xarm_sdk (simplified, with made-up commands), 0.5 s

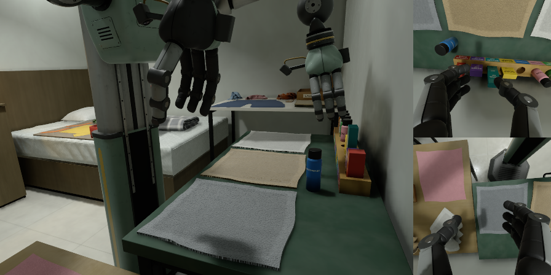R 420 -265 1070, -25 -7 -97, -26 97 0, 78, tips 0 -49 145, 23 47 147, 0 47 147, -23 47 147. L 536 123 1013, 19 4 -98, -25 97 -1, 44, tips 0 32 145, 23 -30 146, 0 -30 147, -23 -30 146. Base. Camera 696 -539 1121, -61 75 -25, 78 62 -5
right.set_servo_cartesian([420.3, -264.8, 1070.4, -179.9, -14.8, -165.2])
right.set_gripper_position(526)
right.move_thumb(0.0, -48.8, 145.1)
right.move_index(23.0, 47.2, 146.6)
right.move_middle(0.0, 46.9, 146.9)
right.move_ring(-23.0, 47.2, 146.6)
left.set_servo_cartesian([536.1, 122.7, 1012.6, -179.5, 11.1, -165.4])
left.set_gripper_position(297)
left.move_thumb(0.0, 31.6, 145.1)
left.move_index(23.0, -30.2, 146.5)
left.move_middle(0.0, -30.3, 147.0)
left.move_ring(-23.0, -30.1, 146.4)
base.move(0.0, 0.0, 0.0)

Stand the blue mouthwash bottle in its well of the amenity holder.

right.set_servo_cartesian([420.2, -265.4, 1070.2, -179.9, -14.9, -165.2])
right.set_gripper_position(534)
right.move_thumb(0.0, -49.7, 145.0)
right.move_index(23.0, 47.2, 146.5)
right.move_middle(0.0, 47.3, 146.9)
right.move_ring(-23.0, 47.2, 146.5)
left.set_servo_cartesian([535.7, 41.4, 1010.4, -179.3, 11.3, -164.9])
left.set_gripper_position(300)
left.move_thumb(0.0, 32.2, 145.0)
left.move_index(23.0, -30.8, 146.4)
left.move_middle(0.0, -30.4, 147.0)
left.move_ring(-23.0, -30.2, 146.4)
